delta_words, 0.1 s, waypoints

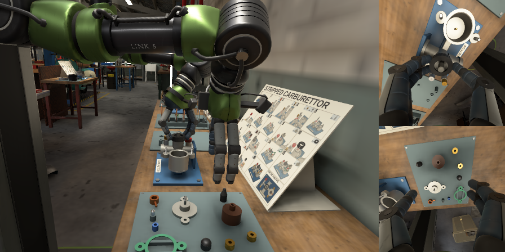R 67 185 398, 0 100 0, 7 0 -100, 99, tips 0 -59 145, 12 57 147, -12 57 147. L -23 225 656, 1 100 0, -89 0 -45, 38, tips 0 28 145, 12 -27 146, -12 -28 146. Base. Camera 331, 2 28 96, 100 -6 0

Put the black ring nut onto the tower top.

R away 1 ccw 1 open 1t500500500i500500499m500500499 L left 1 up 2 ccw 20 open 6t500504500i500497500m500497500 B500500500
